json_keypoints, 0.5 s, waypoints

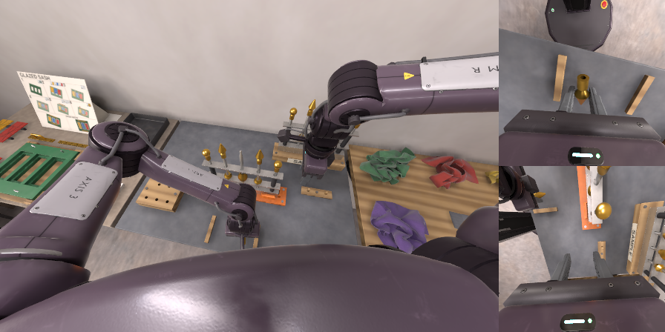R 364 -203 1142, 0 0 -100, 95 -31 0, 43. L 262 -2 900, 2 0 -100, 17 99 0, 27. Base. Camera 126 -11 1580, 55 -6 -83, -11 -99 0
{"right": {"points": [364.4, -203.6, 1261.7, 334.3, -193.7, 1141.8, 393.8, -213.1, 1141.6]}, "left": {"points": [259.2, -2.2, 1019.8, 265.6, 20.7, 899.9, 257.6, -25.2, 899.7]}, "base": [0.0, 0.0, 0.000]}

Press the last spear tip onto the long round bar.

{"right": {"points": [364.4, -202.4, 1261.8, 334.3, -192.7, 1141.9, 393.8, -212.1, 1141.8]}, "left": {"points": [285.5, 108.5, 1026.0, 312.6, 99.4, 909.0, 299.4, 84.2, 908.9]}, "base": [0.0, 0.1, 0.000]}
